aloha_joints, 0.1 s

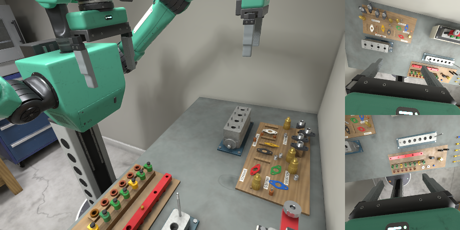R joints 144 40 -110 104 133 -97 59, 465 -189 474, 0 0 -100, 0 -100 0, 110. L joints 130 6 -125 47 138 -98 33, 705 87 472, 0 0 -100, 0 -100 0, 110. Torso joints 629. Base. Camera 792 -484 592, -46 73 -50, 87 48 -9
[2.264, 0.099, -2.182, 0.827, 2.402, -1.714, 0.569, 1.00, 2.519, 0.704, -1.922, 1.822, 2.315, -1.699, 1.038, 1.00, 0.629, 0.000, 0.000, 0.000]

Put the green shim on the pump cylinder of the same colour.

[2.266, 0.101, -2.182, 0.832, 2.402, -1.712, 0.570, 1.00, 2.520, 0.704, -1.922, 1.823, 2.316, -1.699, 1.040, 1.00, 0.629, 0.038, -0.022, -0.001]
